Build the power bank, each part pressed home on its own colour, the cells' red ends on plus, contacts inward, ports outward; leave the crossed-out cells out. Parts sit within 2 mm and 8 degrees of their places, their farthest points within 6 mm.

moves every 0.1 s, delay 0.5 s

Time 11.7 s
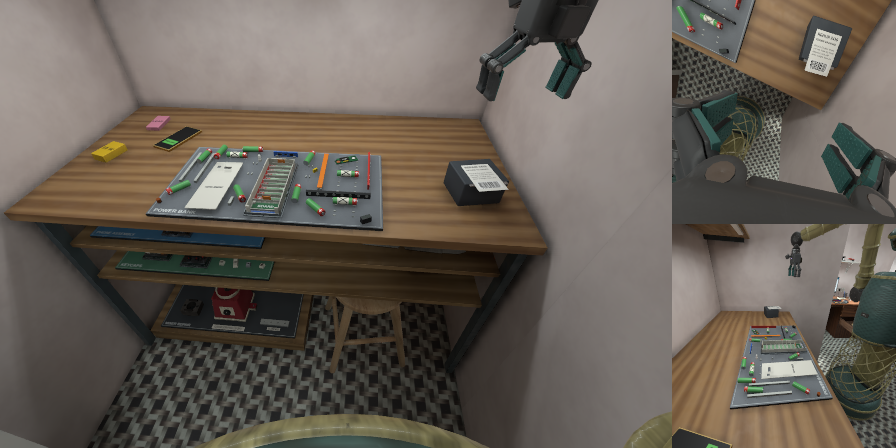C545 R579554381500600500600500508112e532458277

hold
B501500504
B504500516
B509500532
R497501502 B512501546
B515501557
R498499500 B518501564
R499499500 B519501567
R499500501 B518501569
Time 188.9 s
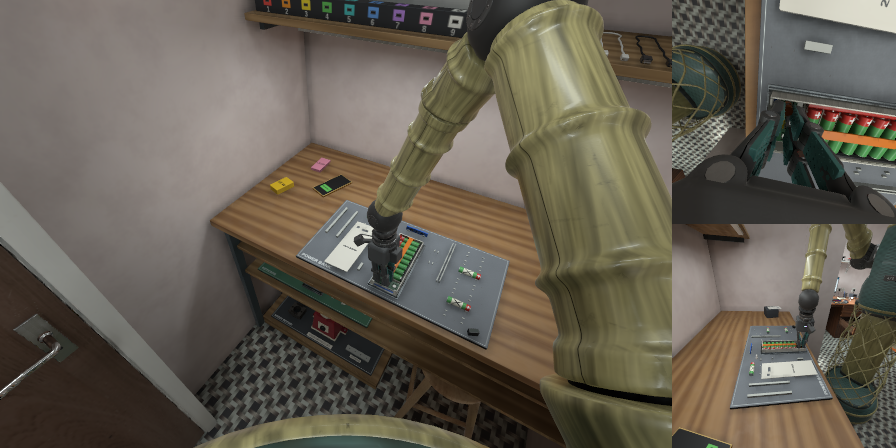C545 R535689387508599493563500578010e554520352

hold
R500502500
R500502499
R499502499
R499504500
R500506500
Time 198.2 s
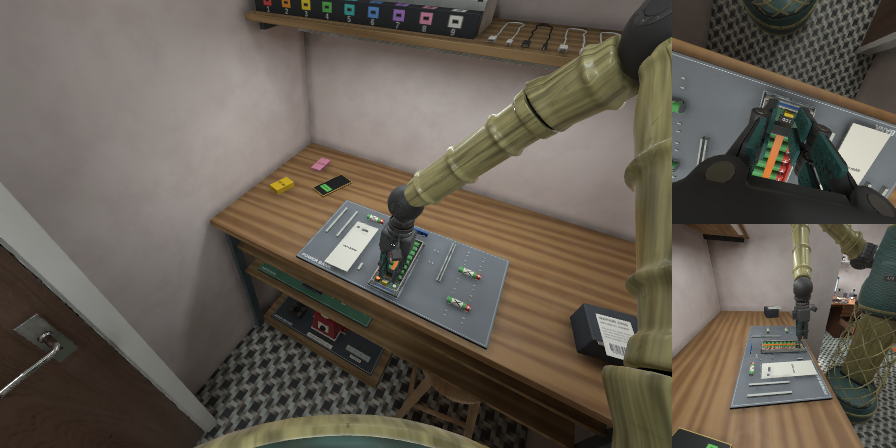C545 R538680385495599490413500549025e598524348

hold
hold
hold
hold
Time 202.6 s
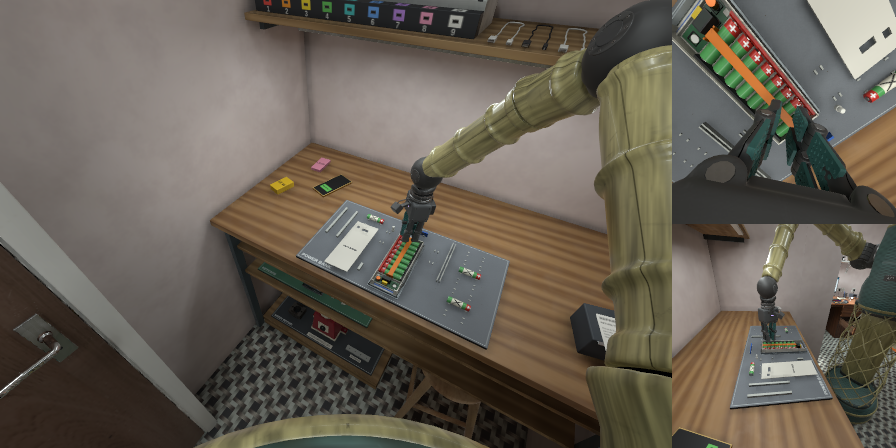C545 R560680424496600499502501600018e594531351

R505513509500508499500
R502510503
R500505500
hold
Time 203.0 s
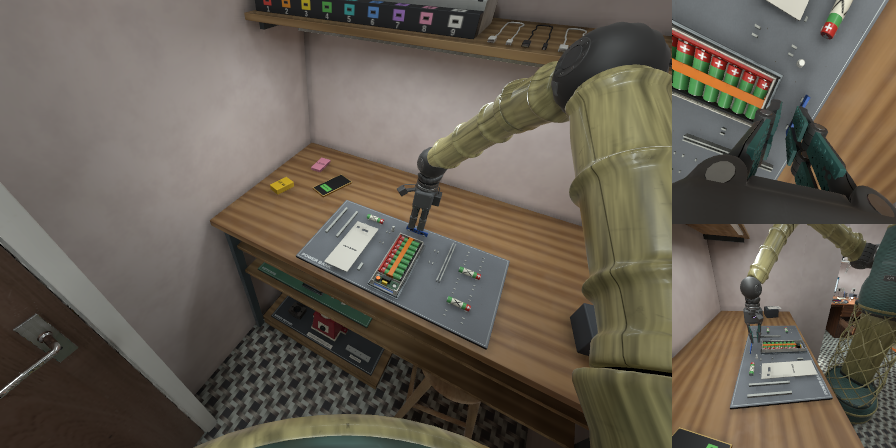C545 R569682439498600500541501591018e589537355

hold
hold
hold
hold
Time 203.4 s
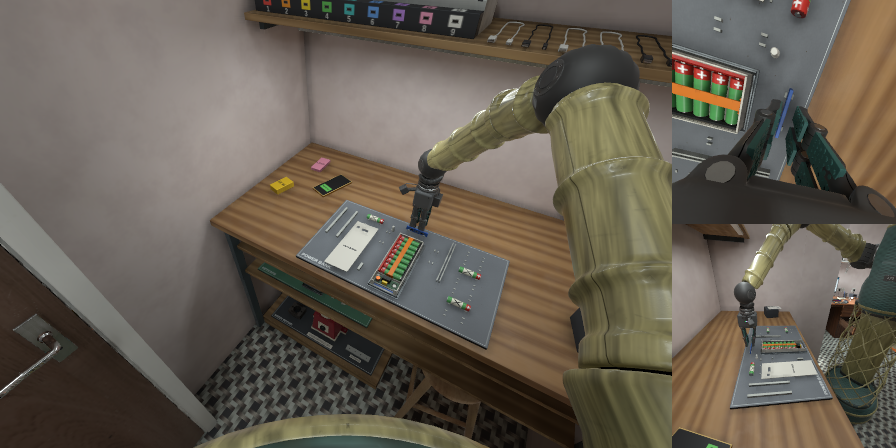C545 R571687443499600499551501586018e587544358

R499504500
R499509500
R500512499501500500500
R500511500
R500507499
R499503499
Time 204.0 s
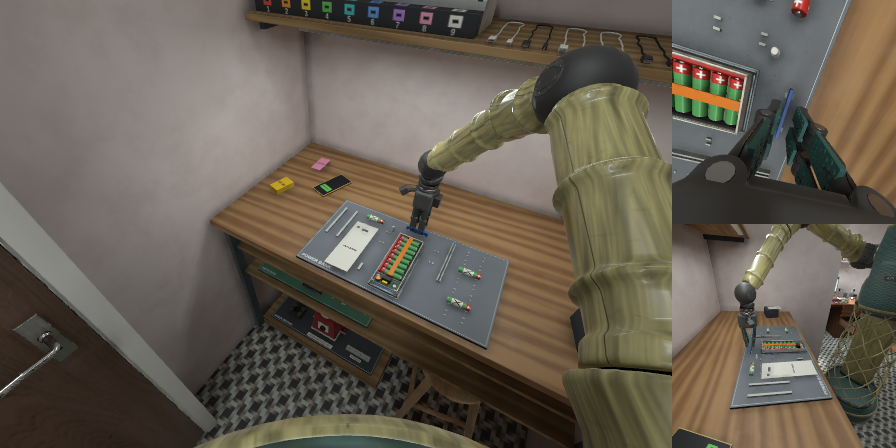C545 R571687443499600500551501586018e587544358

hold
R499500500500500500482
hold
hold
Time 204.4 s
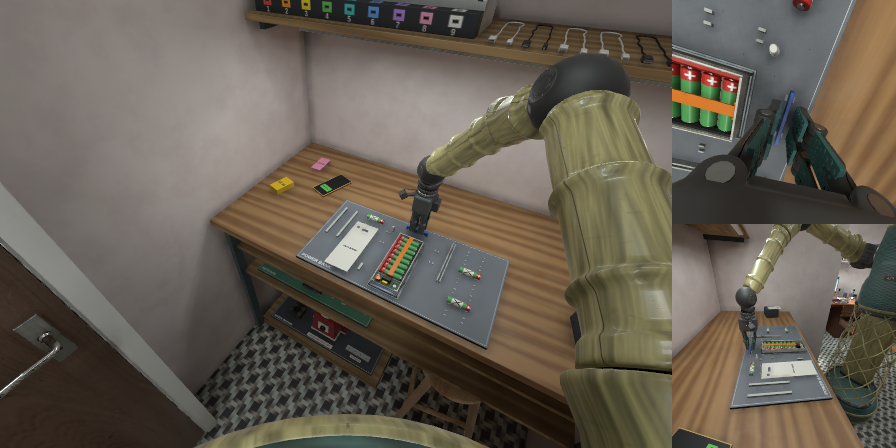C545 R571692442499600500551500586018e586547359

hold
hold
hold
hold
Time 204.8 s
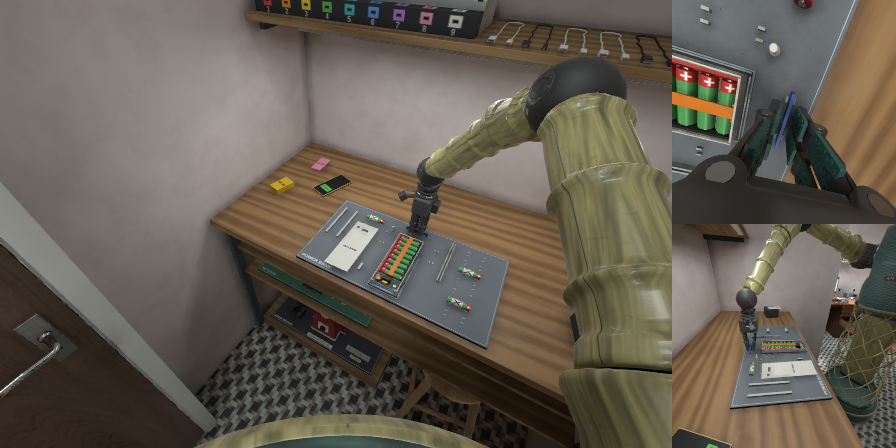C545 R571693442499600500551500586014e586548359

hold
R500493500
R499485499
R498473497
R495466493
R488473481
R480485468
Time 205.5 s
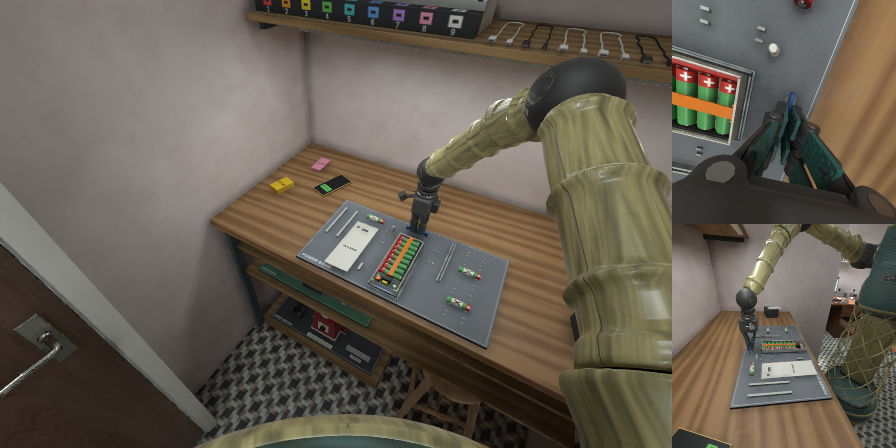C545 R571692442499600500551500586004e586548359

R475494460
R473498455
R471500453
R471500453
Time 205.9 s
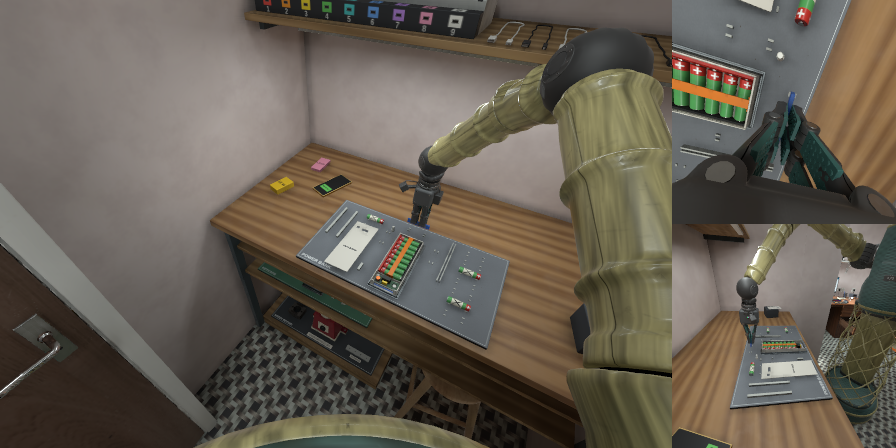C545 R570681440499600501551500586004e587539357

R471499453
R472500453
R472500454
R472500455499500500500
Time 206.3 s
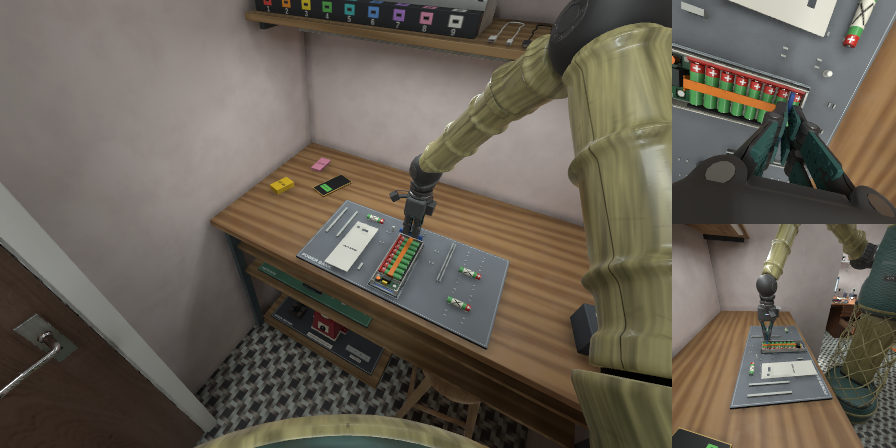C545 R559678422499600501551499586004e581525352

R475502459
R479505467
R487512479
R494515491
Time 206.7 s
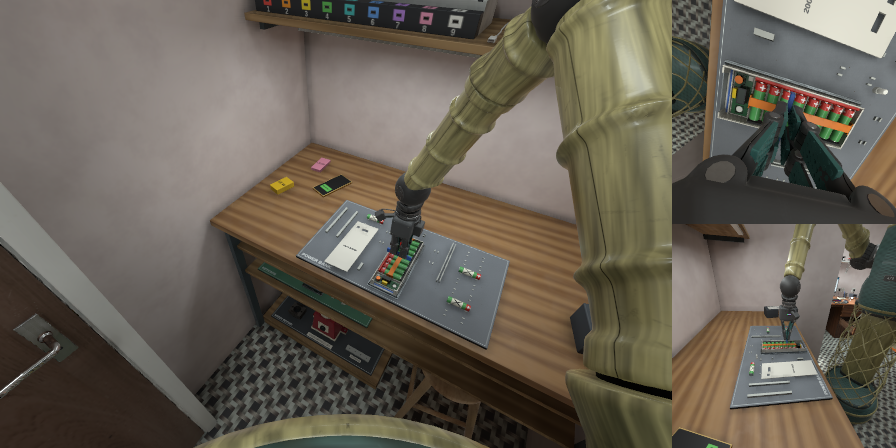C545 R547678401499600501551500586004e570515349

R498512497
R500506499
R500502500
hold
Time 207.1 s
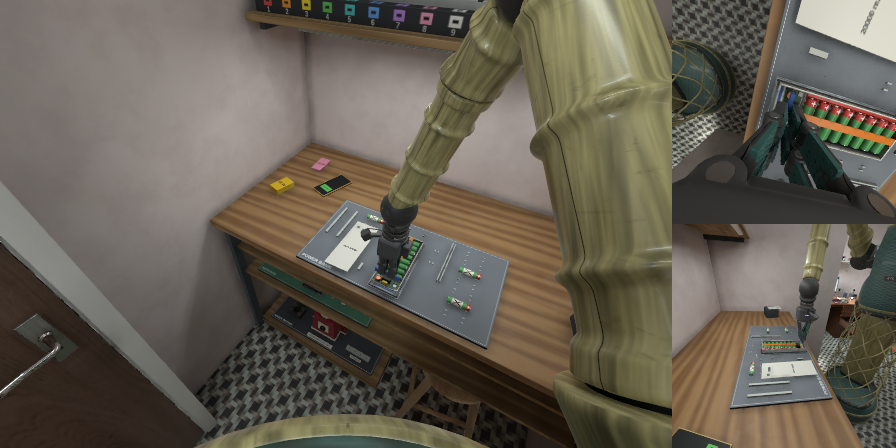C545 R537680384500600500551500586004e556509346

hold
hold
hold
hold
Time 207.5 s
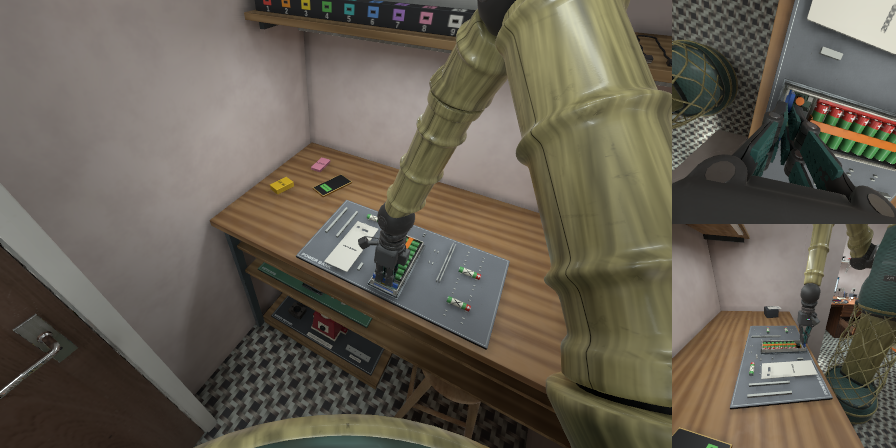C545 R536684383499600500551500586004e553512348

hold
R500501500
R500505500
R500509499
R499510499
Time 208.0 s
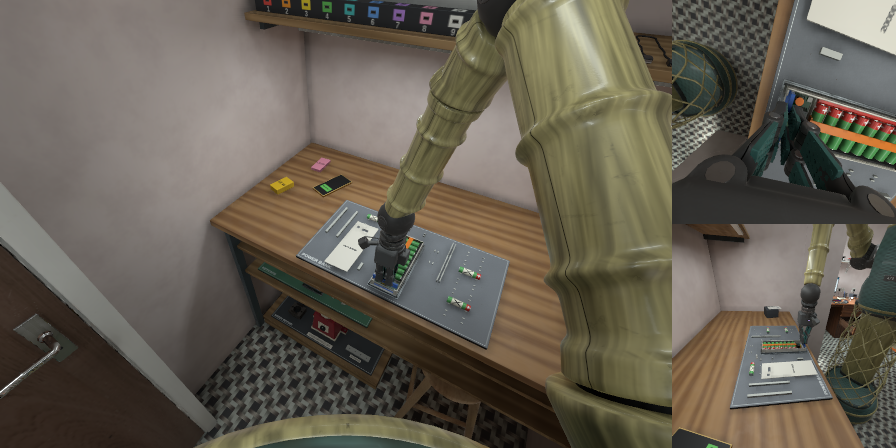C545 R536685383499600500551500586004e553512348

R499509499
R499507499
R499505500
hold
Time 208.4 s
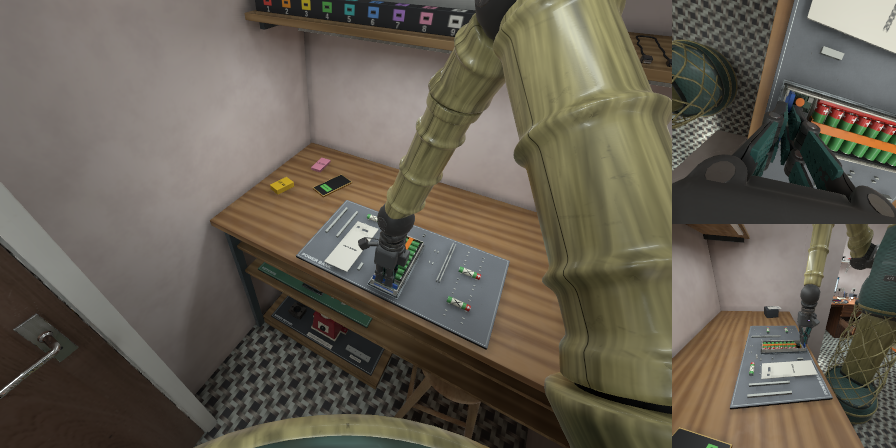C545 R536686383499600500551500586004e553513348

R500500500500500500510
R500500499500500500507
hold
R500500500
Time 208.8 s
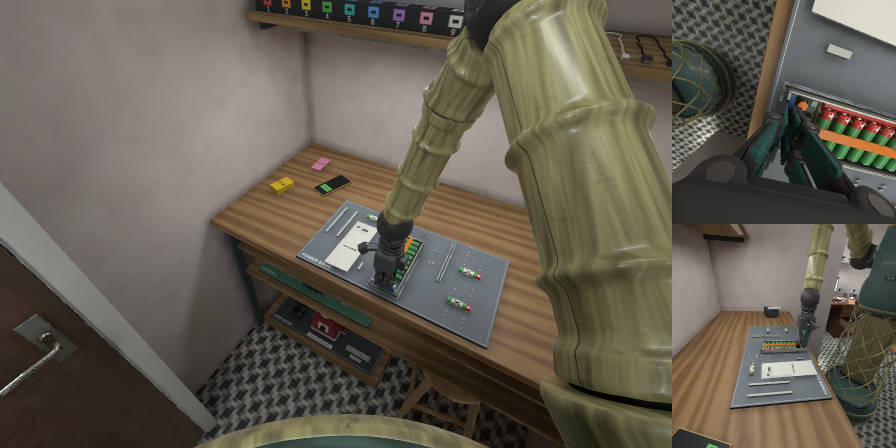C545 R536690383499600500551500586004e552516350

hold
R500499500
R500497500
R500496499
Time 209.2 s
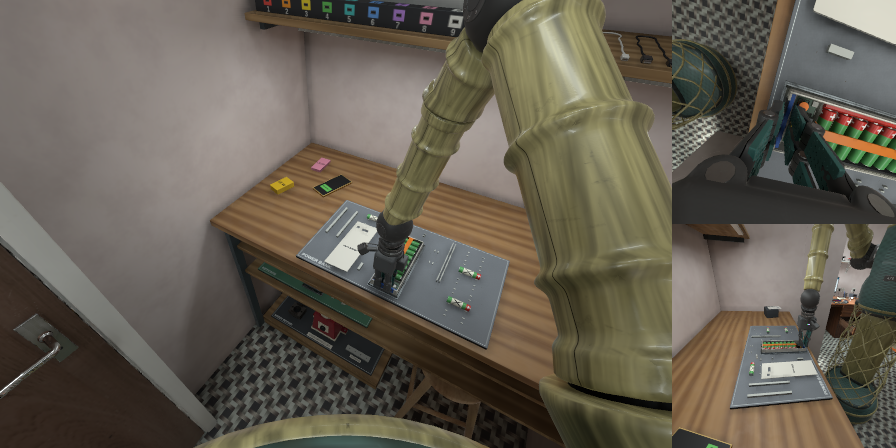C545 R536690383499600500551500586013e552517351

R500496499
hold
hold
R500499500500500500487
hold
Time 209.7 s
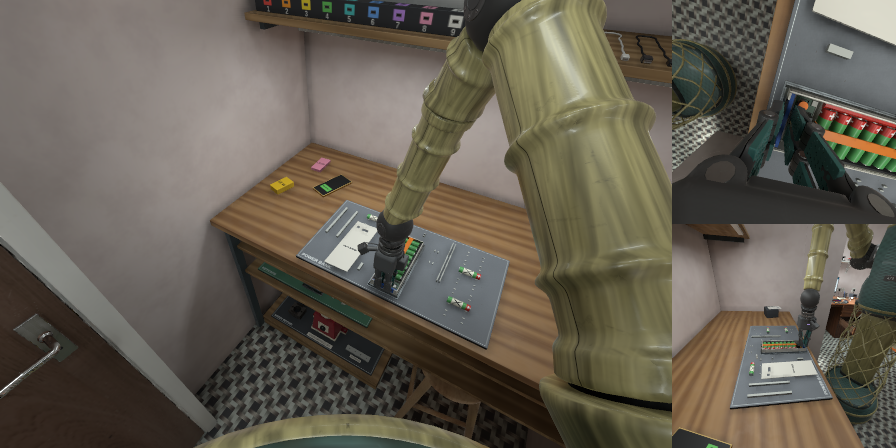C545 R536689383499600500551500586013e552516350

hold
hold
R499501500
R500504500
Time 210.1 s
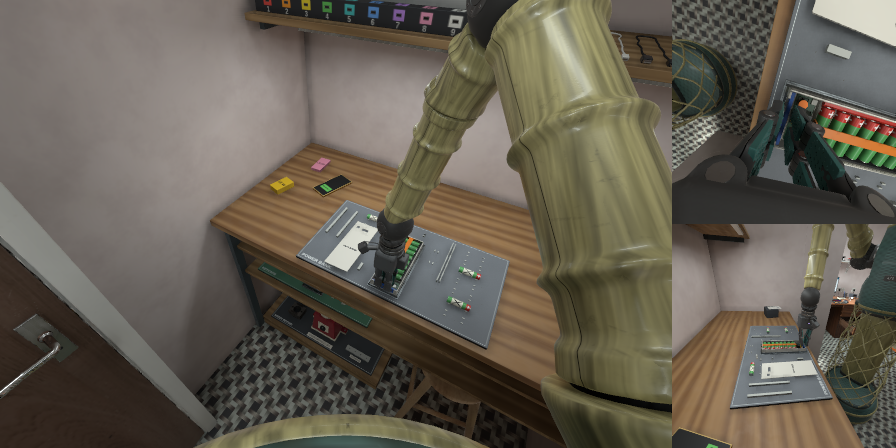C545 R536689382499600500551500586013e552515350

R500506500
R500507500
R499508500
R499511500
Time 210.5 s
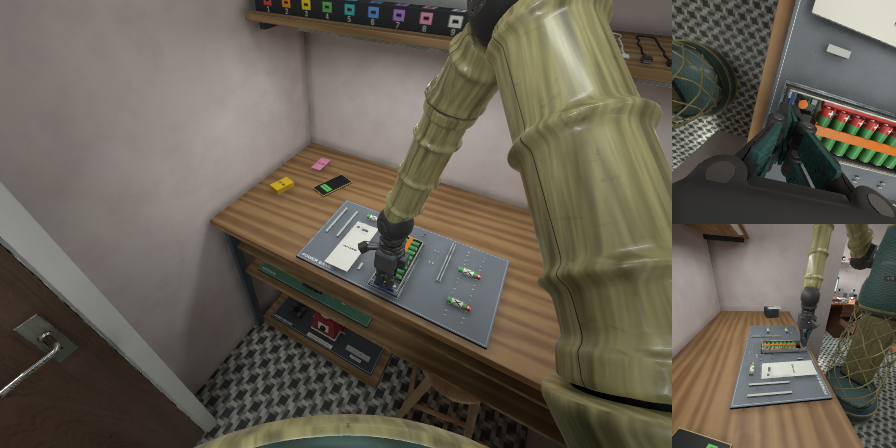C545 R536688382499600500551500586000e552515350

R500514500
hold
R500514500
hold
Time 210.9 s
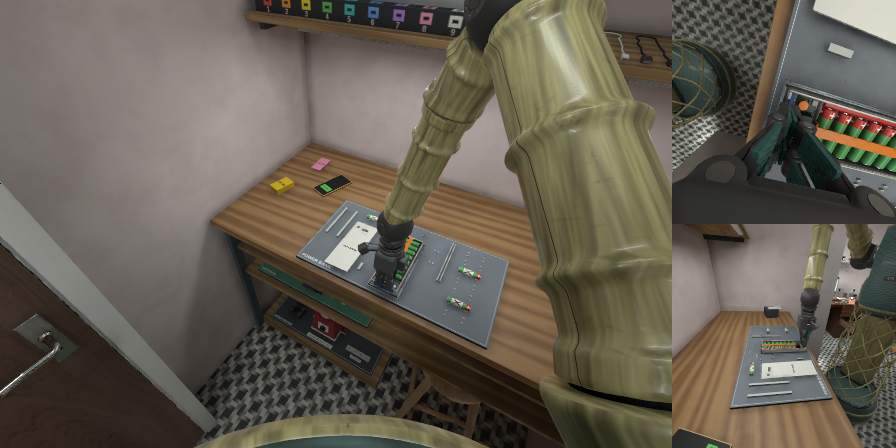C545 R536690383499600500551500586000e552517351

hold
R500508500
R500500500
R500486502500502500500
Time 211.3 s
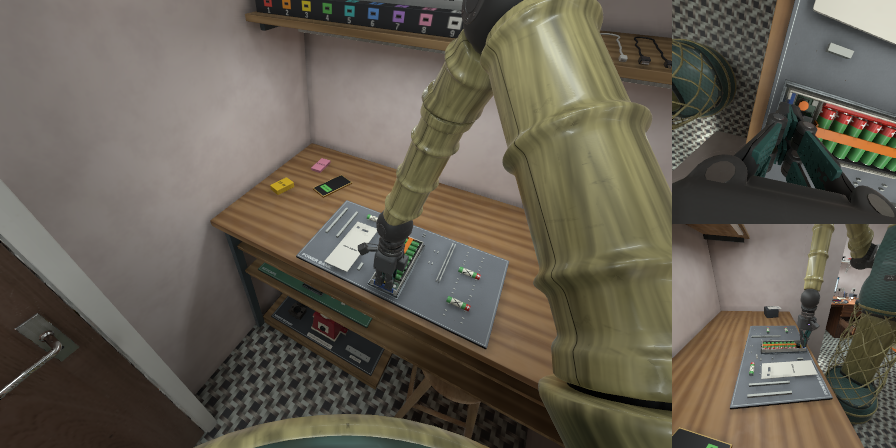C544 R536690383500600500551500586000e552517351

R501472507500504500500
R504473519500510500500
R508485532500518500500
R511496544499524500500
R512501551500527500522
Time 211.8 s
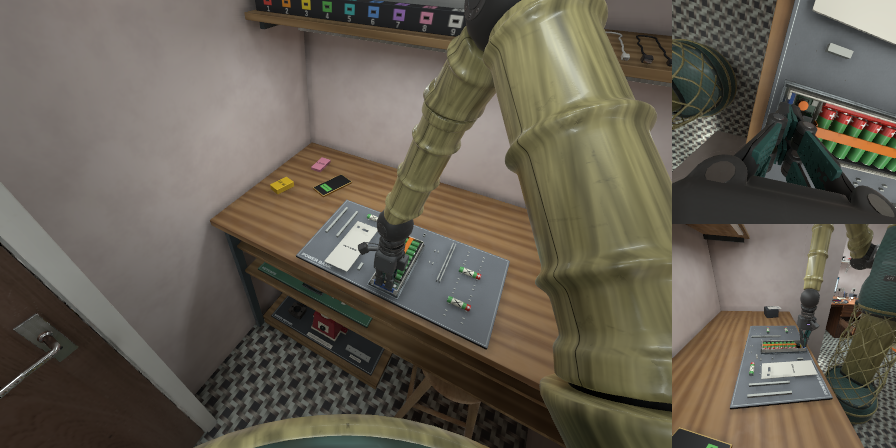C545 R536689382499600500551500586000e552516350

R512501551500528500500
R513500550500528500500
R513501551501529500500e499524512
R512502552501529500500e496525512
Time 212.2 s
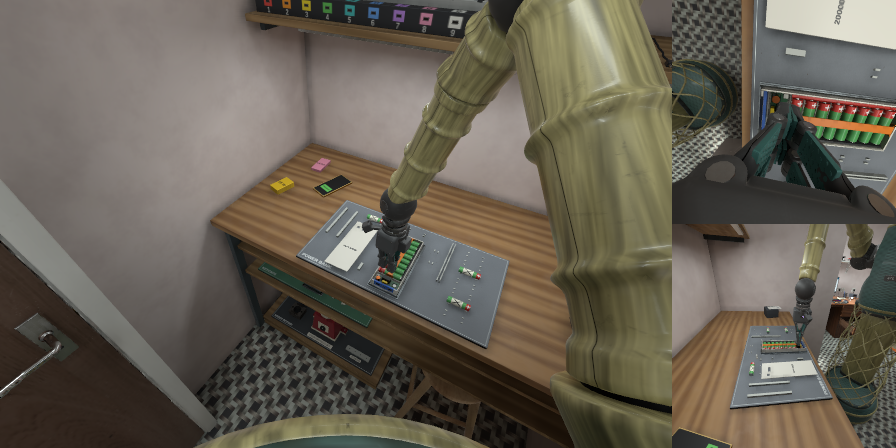C545 R539680394500600500568500573000e556511348

R513502553501529499500e494529513
R512502550501527499500e493531513
R511503544501524500500e492531512
R509505537501521500500e493529510
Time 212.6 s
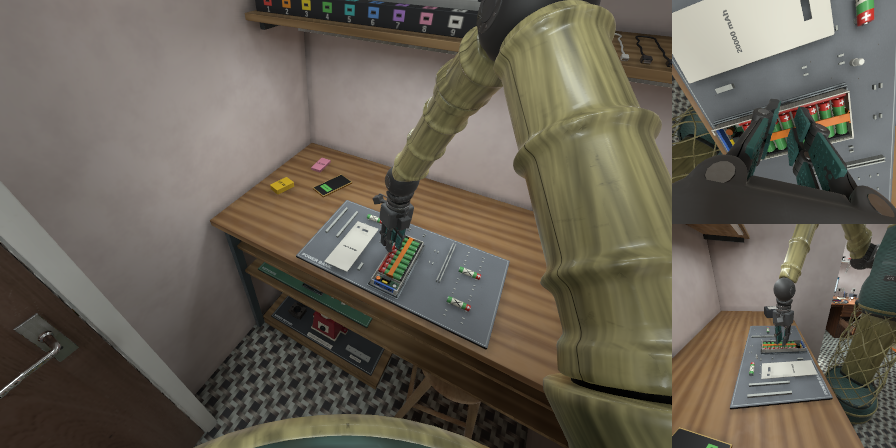C545 R544680417499600499592501538022e557520352

R506511525501514500500
R503514513501507500500
R501511504
R500505500
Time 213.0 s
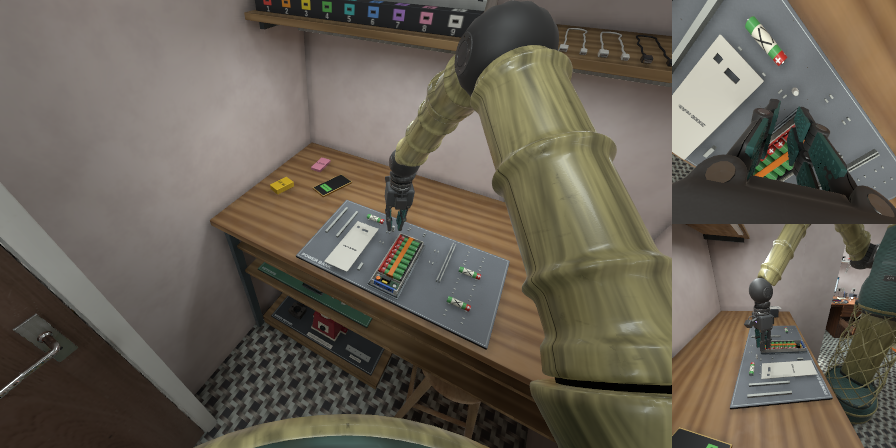C545 R549681439500600499600500496022e555532358

R500501499
hold
hold
hold
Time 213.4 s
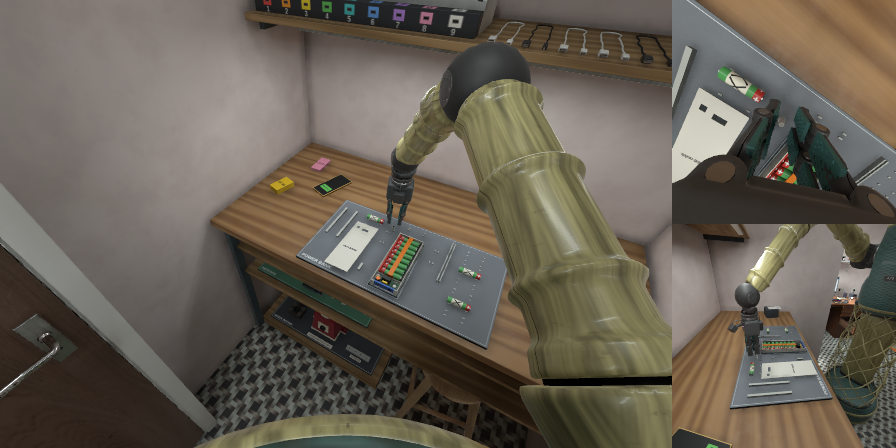C545 R552686448499600499597501478022e554544361

hold
R500500499500505500500
R500500498500511500500
R501500498500515500500
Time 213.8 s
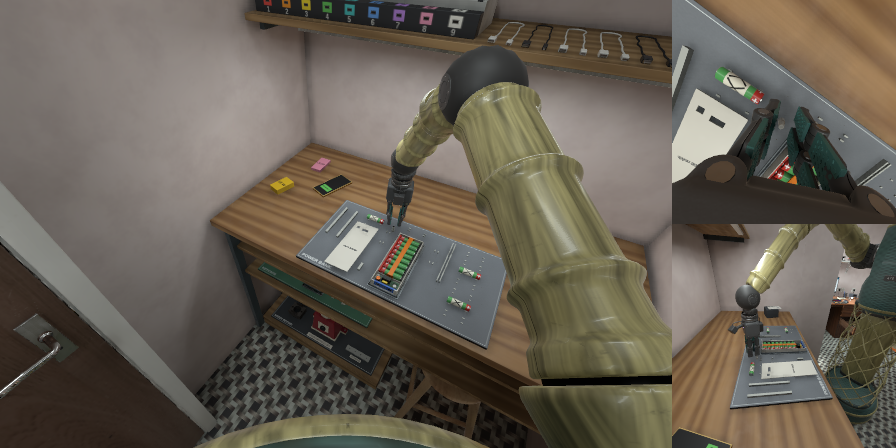C545 R552687449499600500598501478022e554545362

R501499499500517499500
R501499499500517500500
R501499498500517500500
R502500498500517500500
R501500499500518500500
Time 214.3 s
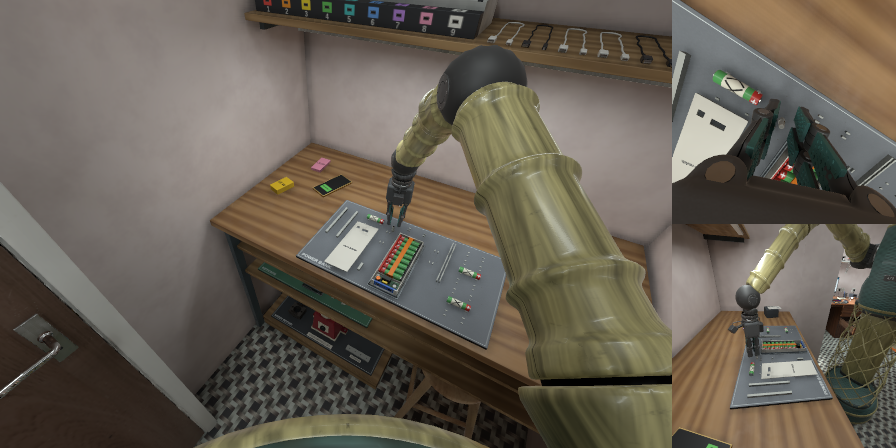C545 R552687448499600500595501470022e553545362

R501500499500518500500
R501499498500517500500
R502499498500517499500
R501500498500517500500
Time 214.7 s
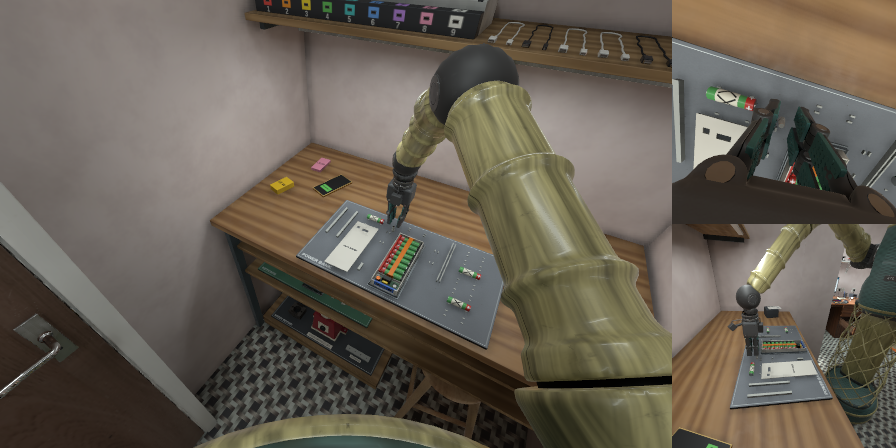C545 R553687447499600500584500446022e550545361

R501501498500517500500
R501501498500517500500
R501502498500517500500
R502504499500516500500
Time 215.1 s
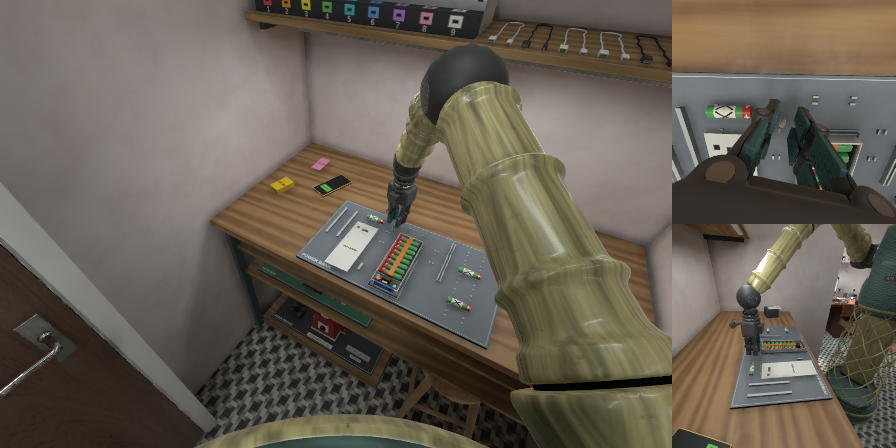C545 R553687447499600500567500426022e546545361

R501507499500510500500
R500510499500504500500
R500509500
R500505500
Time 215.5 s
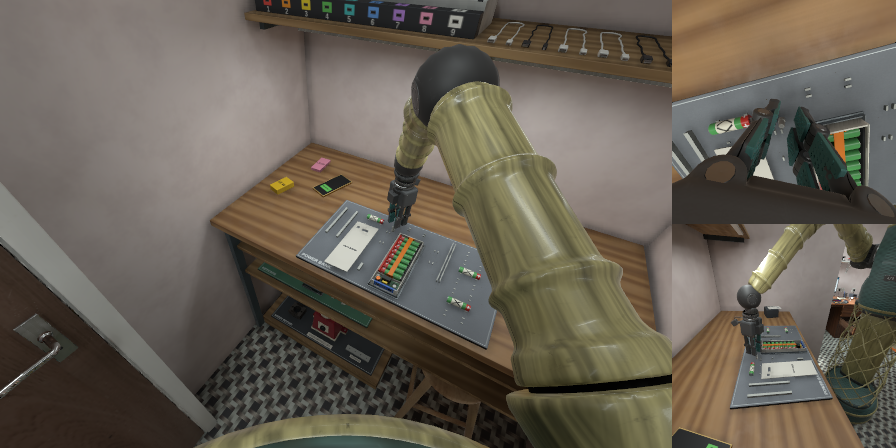C545 R554687446499600500545500411022e543545361

hold
R499500500500500500478
hold
hold
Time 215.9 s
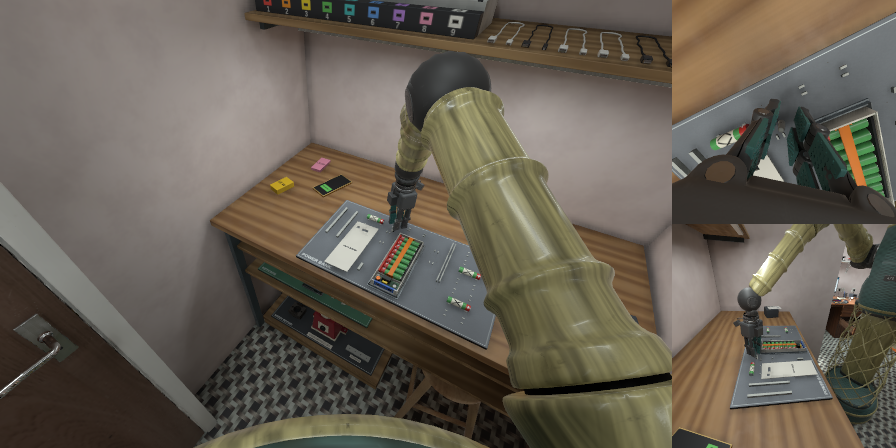C545 R554690446499600500530500404022e541547361

hold
hold
hold
hold
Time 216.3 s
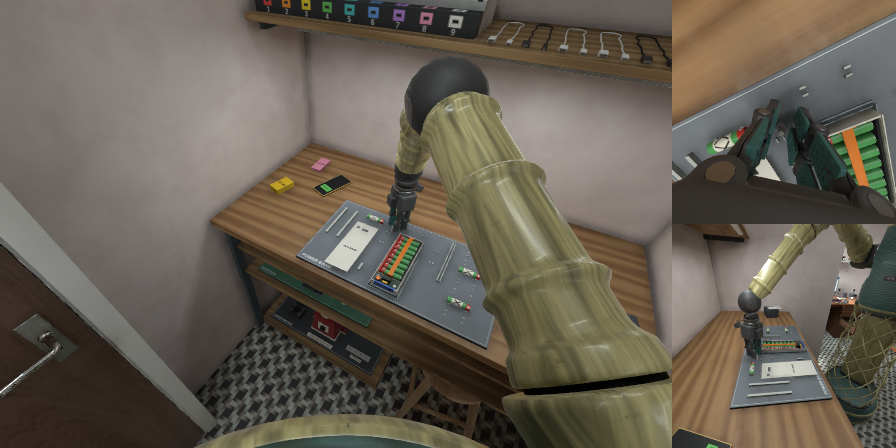C545 R554692446499600500530500404016e541549362

hold
R500494499
R500486499
R499475498500501500500
R498469493500502500500
R497473482500507500500
R496483469499512500500
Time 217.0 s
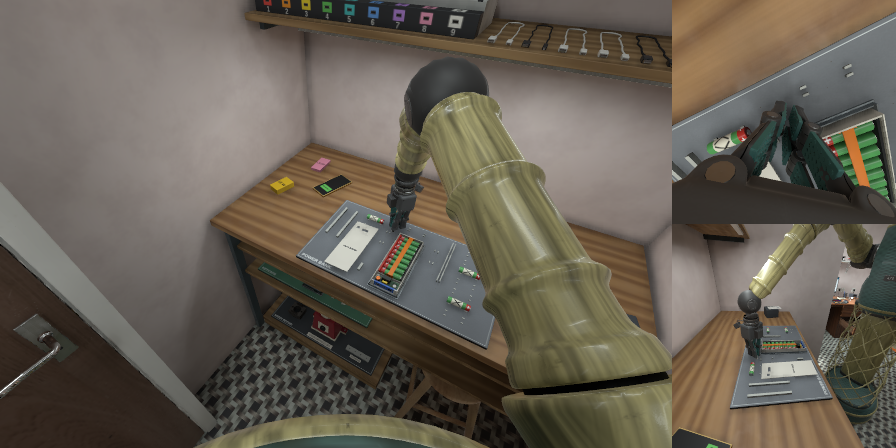C545 R554692446499600500530500404008e541549362

R495492460499515500500
R494497455499517500500
R494500452499518500500
R494500452499518500500
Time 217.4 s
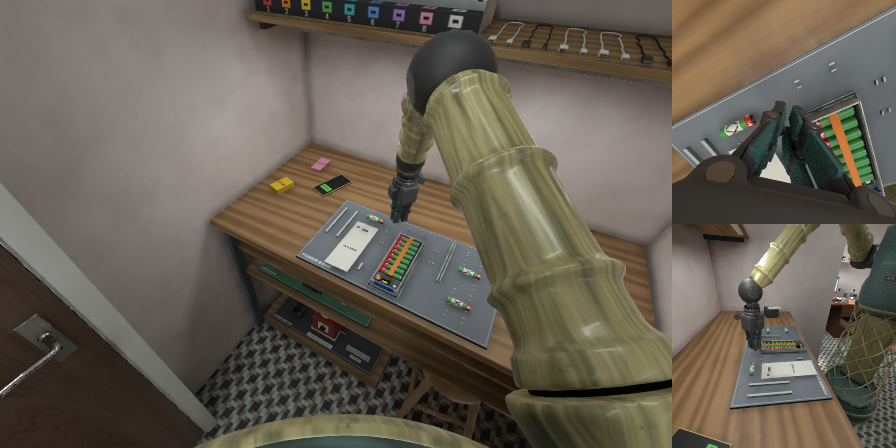C545 R554681444499600500527501404008e540540359

R494500452499518500500
R494500453499518500500
R494500453499517500500
R494500453499517500500
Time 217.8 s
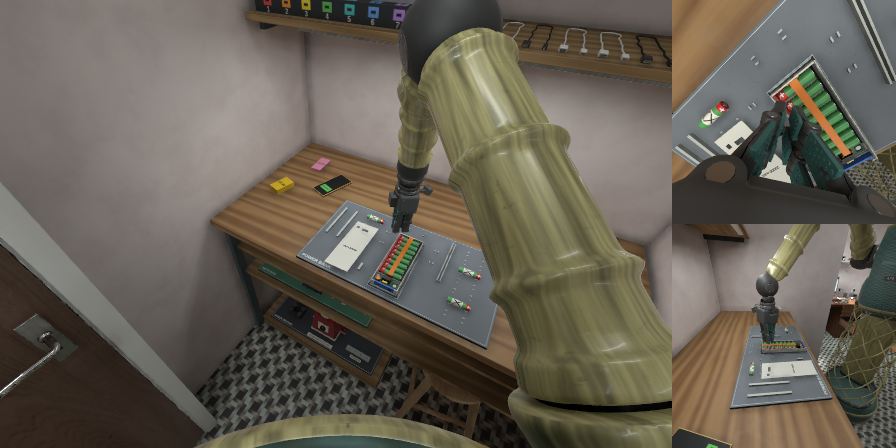C545 R552678426499600500503500400008e535527353

R495500455499517500500
R495503458499516500500
R496510470500511500500
R498517483500506500500
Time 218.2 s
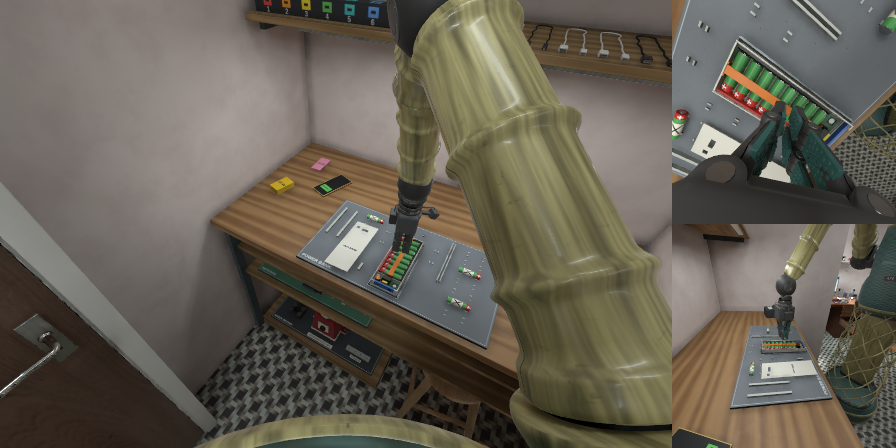C545 R550678404499600500475500403008e530517347

R499520493499503500500
R499518498
R499511500
R500505500
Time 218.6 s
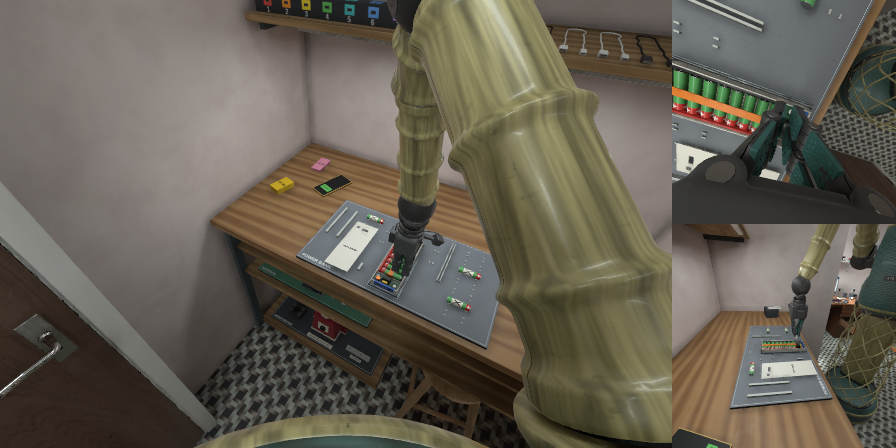C545 R548679385499600500453500412008e528510343

R500501500
hold
hold
hold
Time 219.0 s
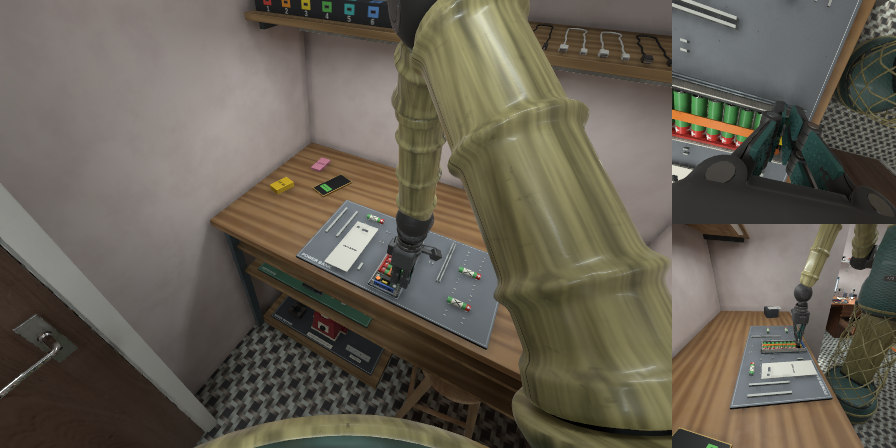C545 R547687382499600499449499414008e529514345

hold
R501500499501500499500
R501500499502500498500
R500499500503500498500
R499500500
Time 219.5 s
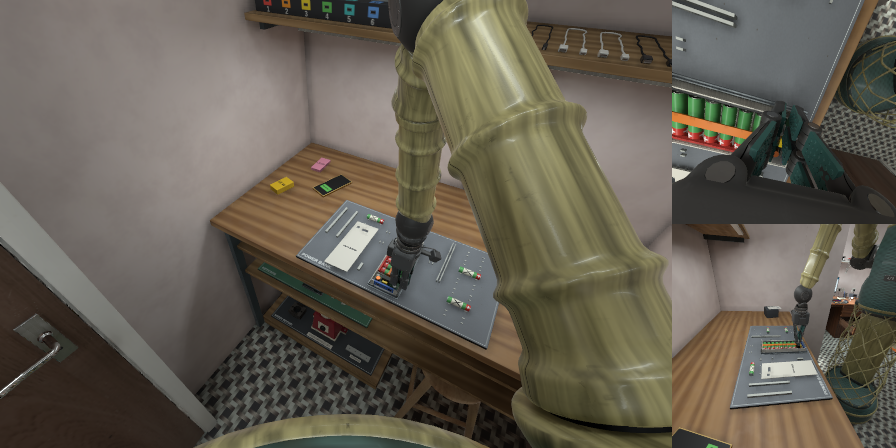C545 R547687382499600499449499414008e530515346

R500502500
R500503500
R500503500
R499503500
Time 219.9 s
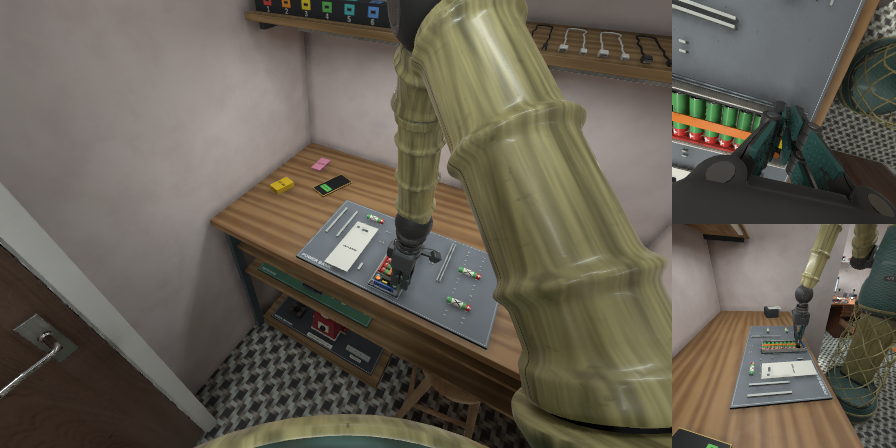C545 R547687382501600501449502414008e530515346

R499504500
R500505500
R500507500
R500509500
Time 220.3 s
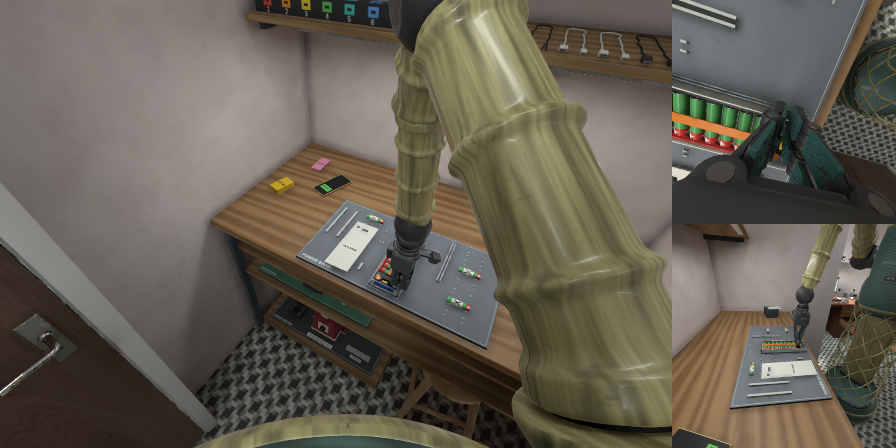C545 R547688382502600503449503414008e530515346

R499509500
hold
hold
R499506500
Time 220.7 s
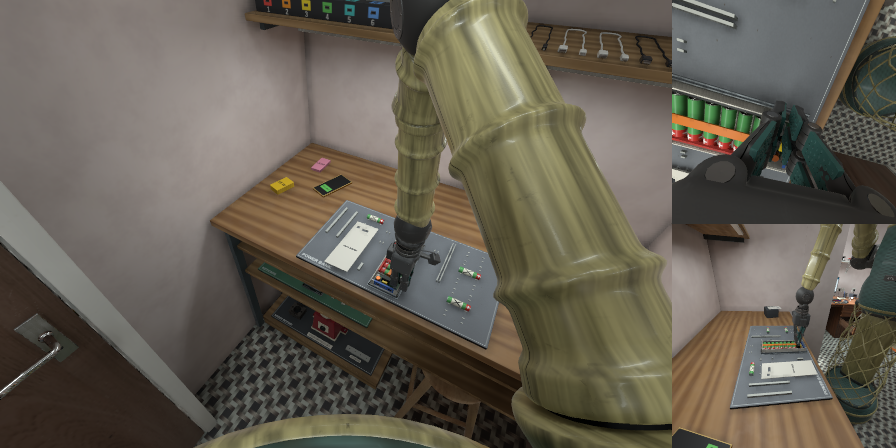C545 R548689383502600503449503414008e531517347

R499504500
R499502500
R499500500500500500510
R499500500500500500506
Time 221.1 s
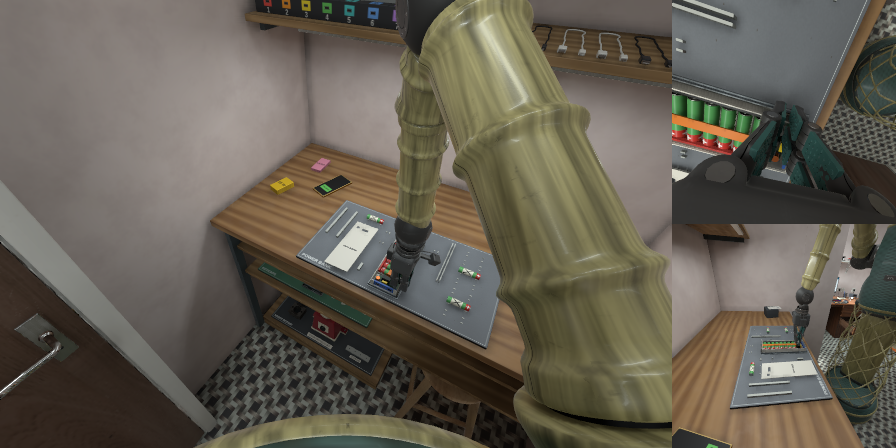C545 R548690383501600503449504414008e532517348

hold
hold
hold
hold
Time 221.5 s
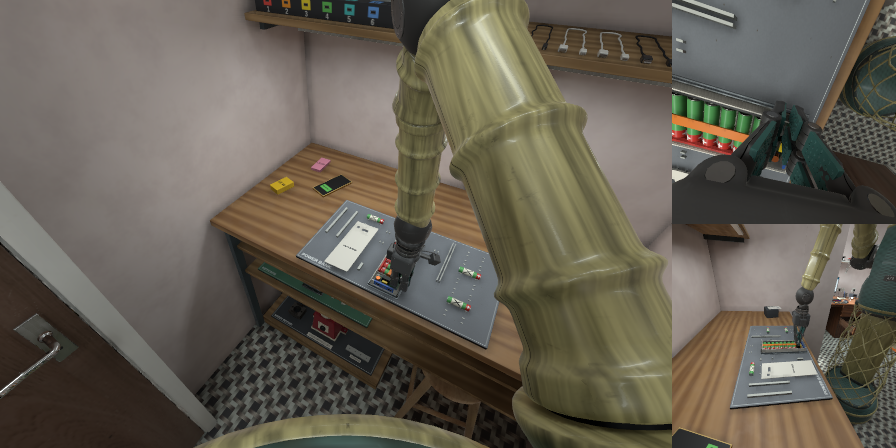C545 R548689382502600503449503414008e531516347

R500499500
R500494500
R499488500500499500500
R496481504500495500500
R492477510500490500500
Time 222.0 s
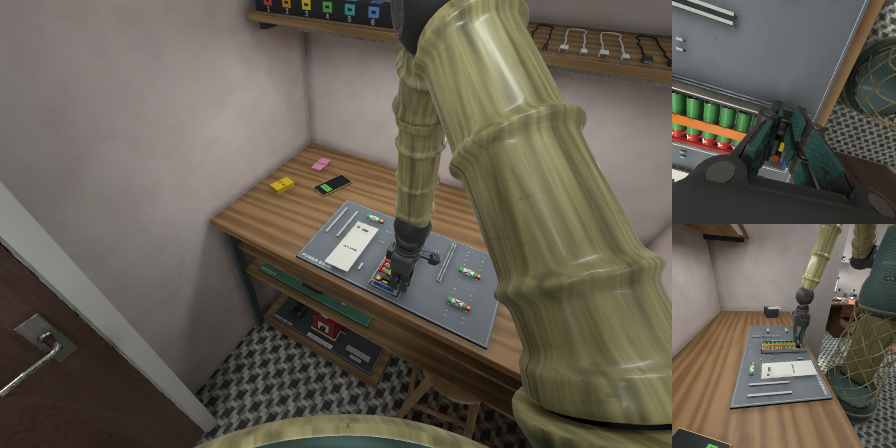C545 R547689382502600503449503414014e531516347

R487484518499482500500
R483494524499476501500
R481501526499473501500
R480502527499473501540
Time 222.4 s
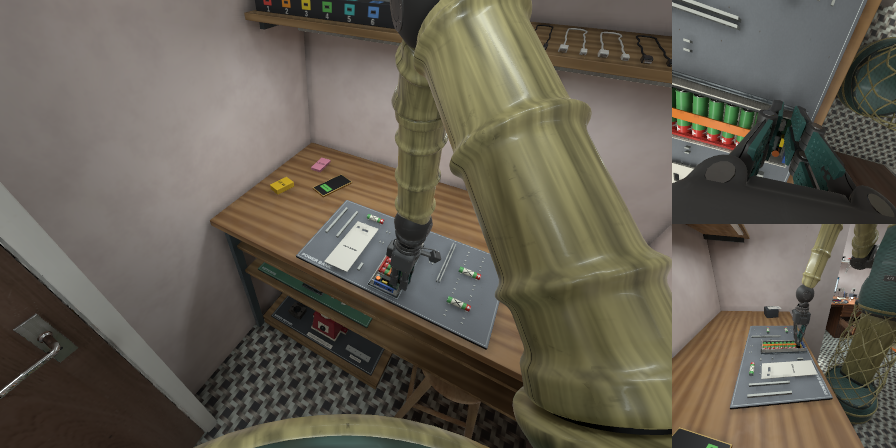C545 R547686382501600503451503413014e530514346

R480502526499473500540
R480502526499473500540
R480503526499473500540
R481503527499473501540
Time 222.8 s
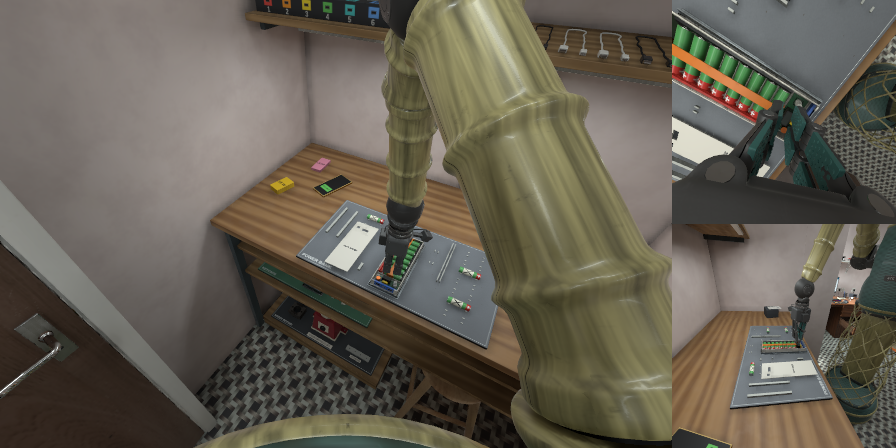C545 R541680391500600502478502402014e527511343

R481503526499473501528
R481501527499473500500
R480502526499473500500
R479503526500473500500
